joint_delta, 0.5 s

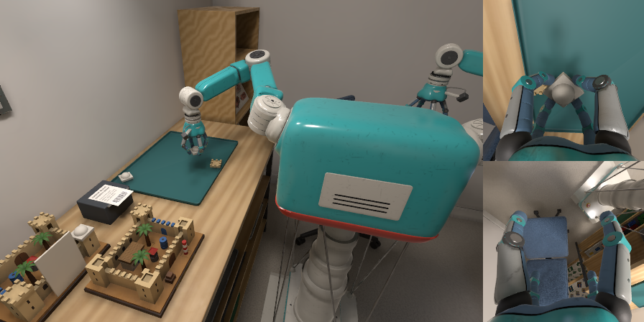R joints 95 75 -60 125 116 -99 -15, 345 -240 261, 0 0 -100, 0 100 0, 126, tips 0 -73 123, 72 0 123, 0 72 123, -72 0 123. L joints 104 33 115 130 86 73 -2, 153 566 104, 0 0 -100, -75 67 0, 39, tips 0 26 123, 27 0 123, 0 -26 123, -26 0 123. Torso joints 368. Base. Camera -661 158 632, 81 22 -54, 27 -96 1

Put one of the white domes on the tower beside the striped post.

R500500500501500500500500 L445751427528483518340485t500491497i487500495m500514495r512500496 B500500500
